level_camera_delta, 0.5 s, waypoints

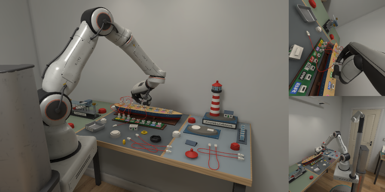R -16 418 1212, 17 86 48, -83 -15 54, 0, tips 24 52 154, 26 81 157, 9 63 93, -14 60 82, -31 59 75. Base. Camera 534, -1 29 96, 100 2 0

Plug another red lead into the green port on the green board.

R510571478502487479501t501505498i501495498m500500497r499502497l500501499 B500500500
